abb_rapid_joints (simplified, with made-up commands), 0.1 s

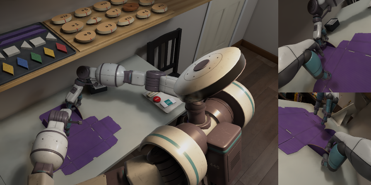R joints 85 12 -67 47 98 -68 -72, 847 49 826, 0 6 -100, -8 100 6, 0, tips 25 46 132, 28 66 132, 9 55 84. L joints 73 55 -64 108 58 -50 12, 714 190 892, 6 -1 -100, -78 62 -6, 50, tips 22 -9 153, 21 -106 154, 9 -54 93. Torso joints 491. Base. Camera -151 662 2087, 45 -56 -69, -73 -67 7
T_ROB_R: MoveAbsJ [85.4,12.1,-67.2,47.3,98.4,-68.2,-72.4], v10, fine, tool0;
T_ROB_R: g_MoveTo 0.0;
T_ROB_R: Set_thumb [24.7,45.6,131.6];
T_ROB_R: Set_index [28.5,66.4,132.3];
T_ROB_R: Set_middle [8.7,54.6,83.8];
T_ROB_L: MoveAbsJ [72.8,54.9,-63.9,107.5,58.2,-50.4,12.3], v10, fine, tool0;
T_ROB_L: g_MoveTo 50.2;
T_ROB_L: Set_thumb [21.6,-9.4,153.3];
T_ROB_L: Set_index [21.4,-106.2,154.5];
T_ROB_L: Set_middle [8.5,-53.9,92.8];
Set_torso [491.2];
Set_base [0.0,0.0,0.0];

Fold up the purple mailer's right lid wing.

T_ROB_R: MoveAbsJ [85.2,11.8,-67.1,46.7,98.5,-68.2,-72.8], v30, fine, tool0;
T_ROB_R: Set_thumb [25.5,54.4,128.3];
T_ROB_R: Set_index [29.5,60.4,130.3];
T_ROB_R: Set_middle [8.7,55.6,83.8];
T_ROB_L: MoveAbsJ [74.1,55.9,-67.9,111.4,58.8,-48.8,-0.2], v200, fine, tool0;
T_ROB_L: Set_thumb [21.5,-9.8,153.3];
T_ROB_L: Set_index [21.5,-106.3,154.5];
T_ROB_L: Set_middle [8.6,-53.9,93.0];
